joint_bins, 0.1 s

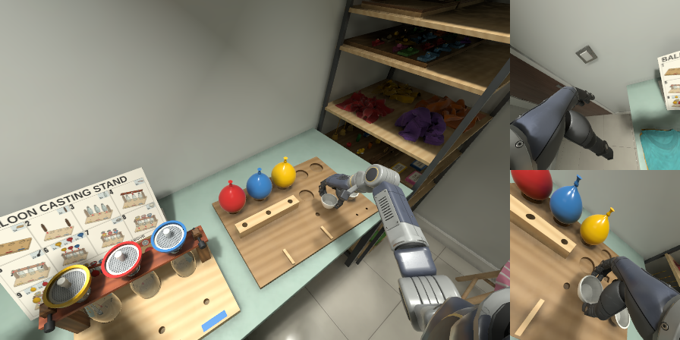R joints 49 41 -44 60 50 -63 -41, 588 -355 888, 0 0 -100, 92 40 0, 53, tips 15 12 125, 23 81 125, 6 80 125, -10 40 59, -21 40 54. L joints 50 95 64 84 -54 -107 -68, 162 683 1245, 0 0 -100, -60 -80 0, 96, tips 15 12 123, 21 -106 124, 4 -106 125, -13 -107 122, -28 -104 102. Torso joints 683. Base. Camera 115 -10 1547, 71 -9 -70, -13 -99 0

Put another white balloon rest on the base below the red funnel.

130 119 124 147 118 120 141 102 128 128 128 128 128 128 128 128 128 128 128 128 128 128 128 128 128 128 128 128 128 128 255 128 128 128 128 128 128 128 128 128 128 128 128 128 128 128 128 128 128 128
